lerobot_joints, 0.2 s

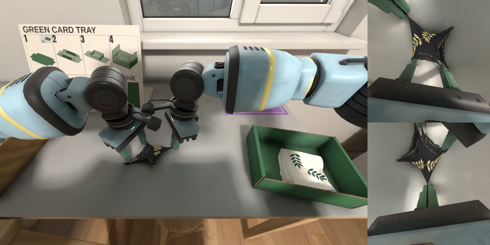R joints 137 14 -100 93 107 -73 -39, 492 26 797, -8 19 -98, 91 42 0, 2. L joints 119 38 -79 113 88 -98 -43, 476 144 793, 0 -1 -100, -88 47 0, 58. Torso joints 249. Base. Head 0 46. Camera 240 0 1151, 70 0 -72, 0 -100 0
{"right_j1.pos": 136.5, "right_j2.pos": 14.0, "right_j3.pos": -100.1, "right_j4.pos": 93.1, "right_j5.pos": 106.7, "right_j6.pos": -72.6, "right_j7.pos": -39.1, "right_grip.pos": 2, "left_j1.pos": 119.5, "left_j2.pos": 37.8, "left_j3.pos": -78.9, "left_j4.pos": 113.5, "left_j5.pos": 87.8, "left_j6.pos": -97.8, "left_j7.pos": -42.7, "left_grip.pos": 52, "t1.pos": 249.4, "forward.pos": 0.0, "left.pos": 0.0, "turn_left.pos": 0.0, "pan.pos": -0.1, "tilt.pos": 45.8}

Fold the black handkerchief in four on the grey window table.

{"right_j1.pos": 136.5, "right_j2.pos": 13.5, "right_j3.pos": -100.2, "right_j4.pos": 92.6, "right_j5.pos": 106.6, "right_j6.pos": -73.2, "right_j7.pos": -39.2, "right_grip.pos": 0, "left_j1.pos": 118.4, "left_j2.pos": 37.7, "left_j3.pos": -80.3, "left_j4.pos": 112.9, "left_j5.pos": 86.6, "left_j6.pos": -97.5, "left_j7.pos": -42.7, "left_grip.pos": 53, "t1.pos": 248.9, "forward.pos": 0.0, "left.pos": -0.1, "turn_left.pos": 0.0, "pan.pos": -0.1, "tilt.pos": 45.7}
